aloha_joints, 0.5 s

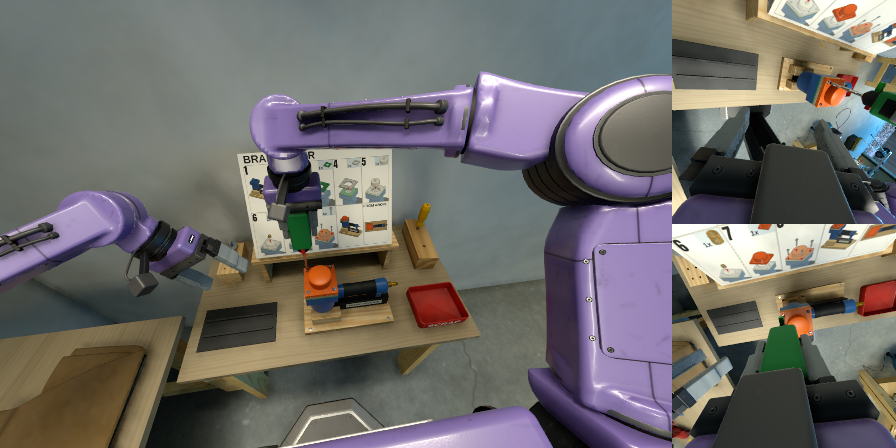R joints 137 9 62 88 -14 -95 91, 450 20 1126, 1 0 -100, 0 -100 0, 46. L joints 137 73 52 123 -31 -81 65, 408 191 1056, 0 -50 -87, 0 -87 50, 94. Torso joints 753. Base. Camera 127 -11 1470, 69 -9 -72, -14 -99 0
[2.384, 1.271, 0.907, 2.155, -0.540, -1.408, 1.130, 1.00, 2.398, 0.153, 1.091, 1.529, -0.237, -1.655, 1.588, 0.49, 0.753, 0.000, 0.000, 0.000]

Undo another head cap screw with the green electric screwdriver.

[2.381, 1.264, 0.907, 2.146, -0.536, -1.408, 1.125, 1.00, 2.383, 0.150, 1.085, 1.529, -0.245, -1.644, 1.581, 0.39, 0.752, 0.000, 0.000, 0.000]
